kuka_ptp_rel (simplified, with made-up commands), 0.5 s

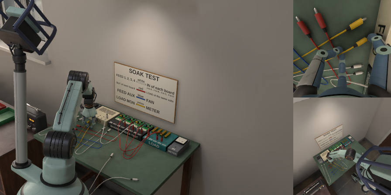R joints -33 50 75 -6 47 75, 489 342 18, 1 2 -100, 79 -62 0, 45, tips 0 -7 146, 67 39 147, -6 4 146. Torso joints 262. Base. Camera -752 -960 1131, 74 51 -45, 58 -81 3

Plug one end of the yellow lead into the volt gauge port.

PTP_REL {A1 1.83, A2 -7.97, A3 20.69, A4 9.68, A5 -31.90, A6 -11.44}
GRIP(43.5)
